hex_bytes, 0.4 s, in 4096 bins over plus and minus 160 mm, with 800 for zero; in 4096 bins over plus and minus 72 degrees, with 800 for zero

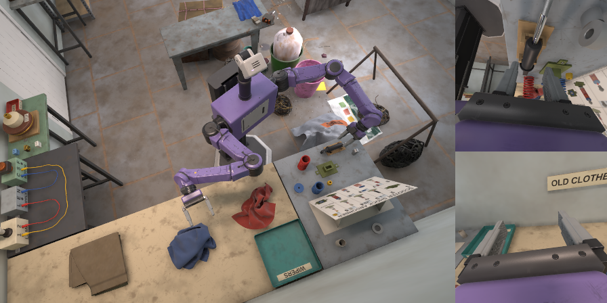R -206 1169 197, 44 10 -89, -90 -4 -44, 94. L 571 1409 671, -56 78 -28, 38 -6 -92, 46. Base. Camera 1488, -7 91 41, 100 8 0

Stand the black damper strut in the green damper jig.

80080080080080080000084C80283983E7C07F383A800800800
